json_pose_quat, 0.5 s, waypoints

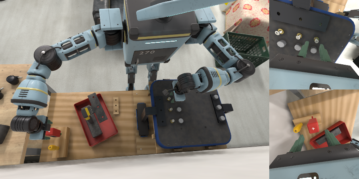R 445 -652 982, 0 1 -100, -100 10 0, 72. L 368 68 1027, 1 0 -100, -99 11 -1, 37. Base. Camera 623 -268 1836, -38 13 -91, 16 98 7
{"right": {"position": [0.445, -0.652, 0.982], "rotation": [0.004, -0.673, 0.740, 0.004], "gripper": 0.072}, "left": {"position": [0.368, 0.068, 1.027], "rotation": [0.001, -0.669, 0.743, -0.003], "gripper": 0.037}, "base": [0.000, 0.000, 0.000]}

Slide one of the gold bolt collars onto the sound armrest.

{"right": {"position": [0.446, -0.661, 0.980], "rotation": [0.002, -0.673, 0.740, 0.001]}, "left": {"position": [0.359, 0.062, 1.024], "rotation": [-0.001, -0.669, 0.743, -0.002]}}
